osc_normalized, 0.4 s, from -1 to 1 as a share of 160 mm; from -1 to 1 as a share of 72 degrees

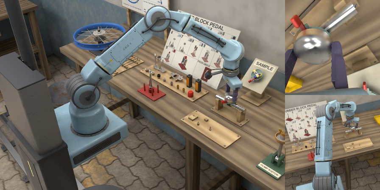R 583 -313 916, 0 1 -100, 45 89 1, 55. Camera -432 -1065 1768, 49 66 -57, 77 -63 -7

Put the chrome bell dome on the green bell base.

[0.078, -0.122, -0.001, -0.002, 0.008, -0.701, -0.39]
